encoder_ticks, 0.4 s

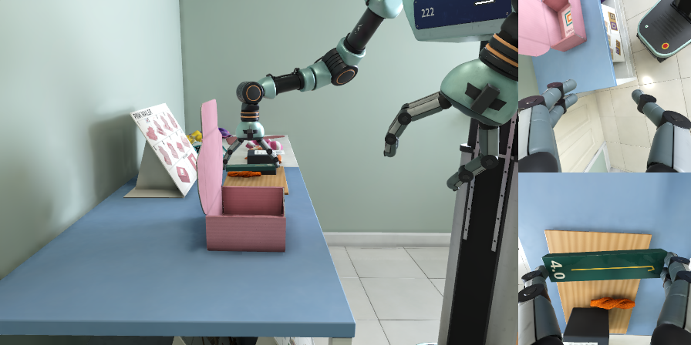R joints -8 47 86 48 -79 17, 375 -513 86, 0 0 -100, 94 -35 0, 126, tips 0 -86 138, 12 86 140, -12 86 140. L joints 1 34 117 64 -93 -24, 435 233 255, 16 -51 -85, -66 59 -47, 79, tips 0 48 145, 12 -48 146, -12 -48 146. Torso joints 852. Base. Camera 866 616 373, -41 -88 -24, -91 42 0
1959,2583,3021,2589,1147,2242,126,0,-86,138,12,86,140,-12,86,140,2054,2436,3378,2774,988,1778,79,0,48,145,12,-48,146,-12,-48,146,852,0,0,2048

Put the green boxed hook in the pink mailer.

1968,2549,3076,2550,1101,2087,126,0,-74,144,12,76,144,-12,76,144,2053,2436,3379,2774,988,1778,79,0,49,145,12,-48,147,-12,-48,146,852,0,0,2048
